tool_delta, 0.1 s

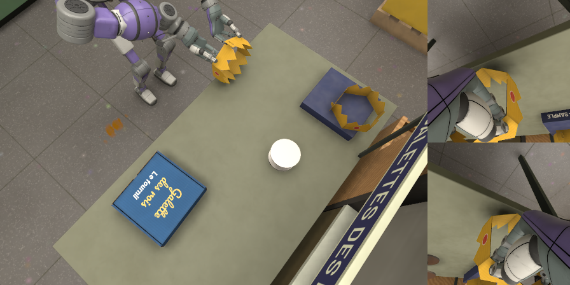R -1 881 609, 77 1 -63, 24 92 31, 0, tips 15 39 124, 21 50 125, 4 50 124, -12 47 122. L 82 876 705, 77 1 -63, 26 -92 30, 0, tips 15 -39 124, 20 -50 125, 4 -50 123, -13 -47 121. Base. Camera 1018, 0 95 32, 100 0 0

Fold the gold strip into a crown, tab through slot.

R497500500t500516494i500493497m500499499r501497498 L499497501t501484494i500507497m500500500r501503498 B500500500
